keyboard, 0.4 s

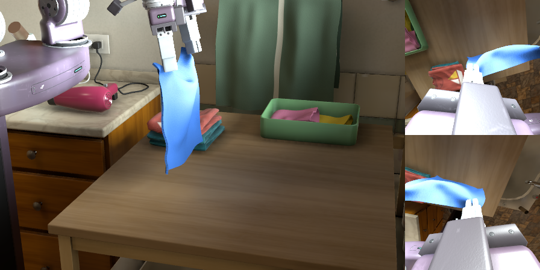R -70 282 1192, 15 99 1, 13 -1 -99, 4. L -23 283 1361, 23 95 -21, -67 0 -74, 2. Base. Camera 1383, 0 34 94, 100 1 0

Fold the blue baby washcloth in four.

R> x2 L> x2
